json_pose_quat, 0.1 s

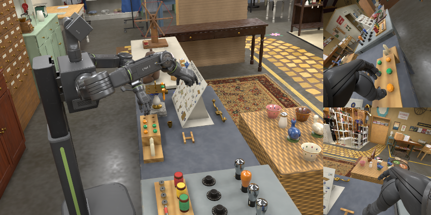R 502 -360 398, 21 44 -87, 90 -44 0, 53, tips 12 -5 104, 12 84 105, 5 37 62, -8 34 55, -18 33 50. L 352 -89 152, 0 0 -100, -28 96 0, 33, tips 13 -17 105, 20 -62 105, 5 -62 105, -8 -34 55, -18 -33 50. Base. Camera -21 -1568 961, 27 84 -46, 94 -34 -7
{"right": {"position": [0.502, -0.360, 0.398], "rotation": [0.133, -0.821, -0.514, -0.213], "gripper": 0.053, "thumb": [0.012, -0.005, 0.104], "index": [0.012, 0.084, 0.105], "middle": [0.005, 0.037, 0.062], "ring": [-0.008, 0.034, 0.055], "little": [-0.018, 0.033, 0.050]}, "left": {"position": [0.352, -0.089, 0.152], "rotation": [0.000, 0.139, -0.990, -0.001], "gripper": 0.033, "thumb": [0.013, -0.017, 0.105], "index": [0.020, -0.062, 0.105], "middle": [0.005, -0.062, 0.105], "ring": [-0.008, -0.034, 0.055], "little": [-0.018, -0.033, 0.050]}, "base": [0.000, 0.000, 0.000]}

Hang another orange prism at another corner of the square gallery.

{"right": {"position": [0.501, -0.360, 0.398], "index": [0.012, 0.083, 0.105], "middle": [0.005, 0.037, 0.061], "little": [-0.018, 0.033, 0.049]}, "left": {"position": [0.350, -0.090, 0.136], "rotation": [0.001, 0.137, -0.991, 0.001], "little": [-0.017, -0.033, 0.049]}}
